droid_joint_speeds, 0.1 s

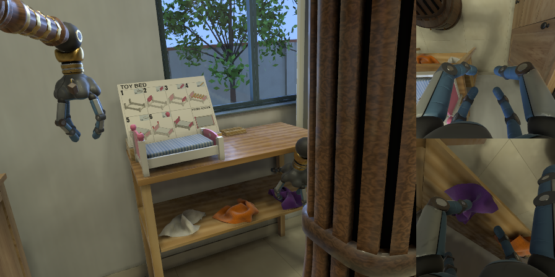R joints 58 56 -141 98 9 -53 2, 531 -225 529, 42 -1 -91, 3 100 0, 78, tips 0 -55 179, 142 0 161, 0 43 179, -146 0 157. L joints 93 89 -99 117 85 -82 -23, 490 563 963, 0 0 -100, -69 73 0, 61, tips 0 40 178, 40 0 179, 0 -41 179, -40 0 178. Torso joints 344. Base. Camera -446 514 1144, 90 -34 -26, -37 -92 -8

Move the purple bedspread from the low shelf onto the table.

[-0.06, -0.06, 0.03, -0.14, 0.01, 0.07, -0.01, 0.72, 0.000, 0.038, 0.000, 0.000, 0.000, 0.000, 0.000, -0.039, 0.001, 0.000, 0.000, 0.000, 0.00, 0.00, 0.00, 0.00, 0.00, 0.00, 0.00, 0.69, 0.000, 0.000, 0.000, 0.000, 0.000, 0.000, 0.000, 0.000, 0.000, 0.000, 0.000, 0.000, 0.000, 0.000, 0.000, 0.00]
